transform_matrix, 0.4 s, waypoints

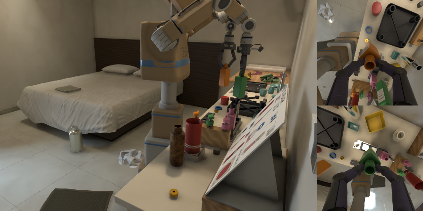R 414 -65 334, 0 0 -100, 2 -100 0, 19, tips 0 -19 145, 0 17 145. L 341 163 333, 0 0 -100, 100 6 0, 19, tips 0 18 145, 0 -18 146. Base. Camera 256 -1295 544, -22 92 -33, 97 24 1
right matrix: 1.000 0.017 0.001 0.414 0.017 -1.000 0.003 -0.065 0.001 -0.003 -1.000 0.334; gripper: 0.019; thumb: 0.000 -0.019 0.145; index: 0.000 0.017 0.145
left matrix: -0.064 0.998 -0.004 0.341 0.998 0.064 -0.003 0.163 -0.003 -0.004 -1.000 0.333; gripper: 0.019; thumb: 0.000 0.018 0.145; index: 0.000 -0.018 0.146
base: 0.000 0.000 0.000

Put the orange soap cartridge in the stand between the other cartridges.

right matrix: 1.000 0.017 0.002 0.414 0.017 -1.000 0.003 -0.065 0.002 -0.003 -1.000 0.334; gripper: 0.004; thumb: 0.000 0.000 0.137; index: 0.000 -0.012 0.131
left matrix: -0.064 0.998 -0.003 0.341 0.998 0.064 -0.001 0.163 -0.001 -0.003 -1.000 0.334; gripper: 0.004; thumb: 0.000 -0.003 0.136; index: 0.000 0.012 0.131
base: 0.004 0.025 0.013
